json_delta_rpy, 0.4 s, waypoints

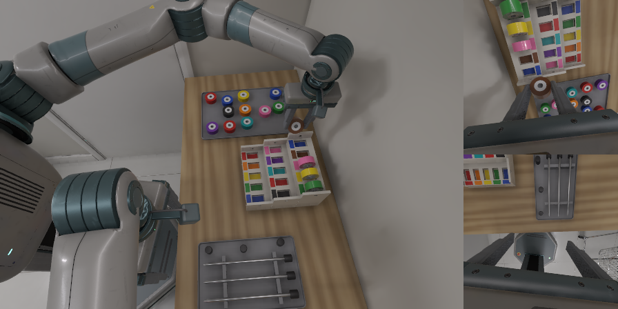R 442 -5 1061, 0 0 -100, 0 -100 0, 128. L 732 370 989, -4 11 -99, -99 -14 3, 49. Base. Camera 600 -58 1556, -8 47 -88, 99 11 -3

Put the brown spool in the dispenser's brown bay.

{"right": {"position": {"x": 0.1, "y": -0.3, "z": 0.0}, "rotation": {"roll": 0.1, "pitch": -0.1, "yaw": 0.0}}, "left": {"position": {"x": 30.8, "y": -45.3, "z": -10.8}, "rotation": {"roll": 21.4, "pitch": 2.4, "yaw": 1.4}, "grip": 0.35}}
